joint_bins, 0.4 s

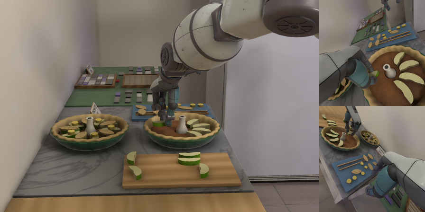R joints 60 108 -29 113 117 -46 -22, 595 -528 144, 0 0 -100, 87 49 0, 27, tips 21 25 153, 22 91 155, 9 55 93. L joints 150 17 -122 98 107 -28 8, 730 -156 74, -1 0 -100, -42 91 0, 6, tips 22 -39 153, 24 -77 155, 9 -55 82. Torso joints 291. Camera 826 1078 513, -6 -95 -30, -100 6 0

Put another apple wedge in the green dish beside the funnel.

128 128 128 128 128 128 128 58 128 128 128 128 128 128 128 128 128 128 127 125 129 122 131 137 0 128 128 128 128 128 128 128 128 131 128
